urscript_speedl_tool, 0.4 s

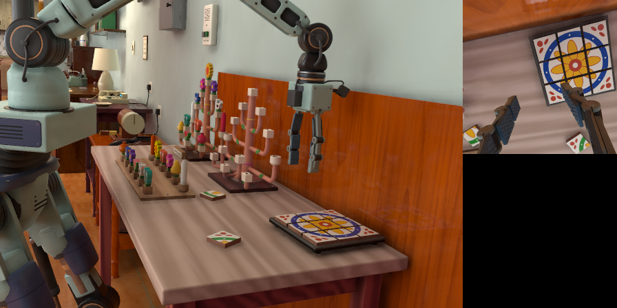R 185 225 1062, 0 100 1, 44 1 -90, 70. Camera 379, 1 20 98, 100 -6 0

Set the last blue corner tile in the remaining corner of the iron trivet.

halt
